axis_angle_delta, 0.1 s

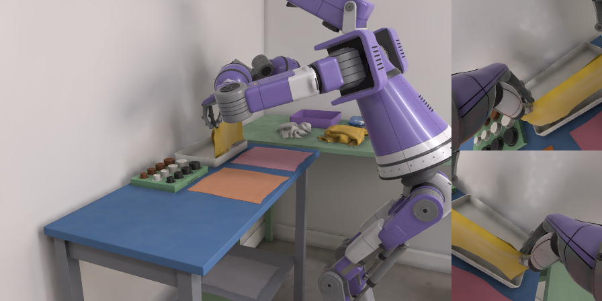R 572 -103 150, 0 0 -100, 99 11 0, 1, tips 16 38 123, 21 53 126, 4 55 125, -12 49 122. L 557 85 149, 0 0 -100, -100 -3 0, 0, tips 15 -43 123, 22 -54 126, 4 -57 124, -12 -51 122. Base. Camera -249 1374 484, 49 -83 -27, -86 -50 -2

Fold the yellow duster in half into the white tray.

right position: 0.6 0.1 -0.7; rotation: 0.63 -0.77 0.13 0.1; gripper: 0.0; thumb: 0.0 1.1 -0.4; index: -0.1 -0.8 -0.3; middle: -0.1 -0.3 -0.1; ring: 0.0 0.1 0.0
left position: 0.6 0.1 -0.8; thumb: 0.1 -0.9 -0.4; index: -0.2 1.1 -0.4; middle: 0.0 0.0 0.0; ring: 0.0 -0.1 0.0
base: 0.0 0.0 0.0
